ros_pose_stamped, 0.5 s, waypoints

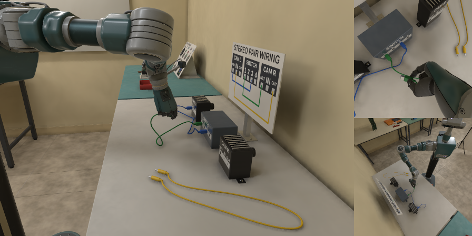R 489 -268 111, 47 49 -74, -22 -74 -63, 0, tips 25 51 119, 22 72 127, 5 40 64, -10 37 59, -21 38 54. Base. Camera -207 -890 463, 71 59 -37, 64 -77 0
pose: {position: {x: 0.4885, y: -0.2676, z: 0.1114}, orientation: {x: -0.913, y: 0.184, z: -0.193, w: 0.308}}
gripper: {position: 0.0000}
thumb: {thumb_x: 0.0252, thumb_y: 0.0511, thumb_z: 0.1186}
index: {index_x: 0.0216, index_y: 0.0721, index_z: 0.1273}
middle: {middle_x: 0.0050, middle_y: 0.0403, middle_z: 0.0638}
ring: {ring_x: -0.0097, ring_y: 0.0375, ring_z: 0.0585}
little: {little_x: -0.0214, little_y: 0.0378, little_z: 0.0542}
base: {forward: 0.0000, left: 0.0000, turn_left: 0.000}

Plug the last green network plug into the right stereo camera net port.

pose: {position: {x: 0.4063, y: -0.3825, z: 0.0988}, orientation: {x: -0.762, y: 0.377, z: -0.262, w: 0.457}}
thumb: {thumb_x: 0.0251, thumb_y: 0.0606, thumb_z: 0.1135}
index: {index_x: 0.0211, index_y: 0.0594, index_z: 0.1249}
ring: {ring_x: -0.0103, ring_y: 0.0371, ring_z: 0.0592}
little: {little_x: -0.0204, little_y: 0.0374, little_z: 0.0549}
base: {forward: 0.0000, left: -0.0001, turn_left: 0.000}
